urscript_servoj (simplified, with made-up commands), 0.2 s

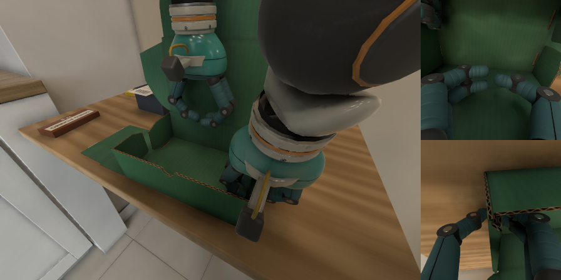R joints 87 34 -90 120 53 -83 33, 368 -18 25, 32 1 -95, 22 97 8, 12, tips 0 -12 147, 12 17 147, -12 16 146. L joints 78 44 -63 102 75 -91 -29, 460 90 89, 6 -3 -100, 18 98 -2, 6, tips 0 13 129, 12 -11 130, -12 -10 131. Torso joints 472. Base. Head 12 35. Camera 194 18 240, 80 17 -57, 21 -98 0
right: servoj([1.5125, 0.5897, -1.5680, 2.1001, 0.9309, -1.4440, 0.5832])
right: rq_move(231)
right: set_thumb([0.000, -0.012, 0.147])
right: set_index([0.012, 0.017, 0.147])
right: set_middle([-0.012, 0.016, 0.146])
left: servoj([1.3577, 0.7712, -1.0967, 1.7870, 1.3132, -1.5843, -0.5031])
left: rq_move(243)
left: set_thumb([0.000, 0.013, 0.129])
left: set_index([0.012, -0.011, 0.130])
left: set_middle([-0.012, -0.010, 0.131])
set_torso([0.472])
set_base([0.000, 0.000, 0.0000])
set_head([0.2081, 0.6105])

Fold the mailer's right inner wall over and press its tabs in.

right: servoj([1.5086, 0.5649, -1.5832, 2.1194, 0.8982, -1.4770, 0.6247])
right: rq_move(255)
right: set_thumb([0.000, 0.000, 0.142])
right: set_index([0.012, 0.005, 0.143])
right: set_middle([-0.012, 0.003, 0.141])
left: servoj([1.4066, 0.6419, -1.1289, 1.7496, 1.2960, -1.6253, -0.4448])
left: set_middle([-0.012, -0.011, 0.130])
set_base([0.000, 0.000, 0.0001])
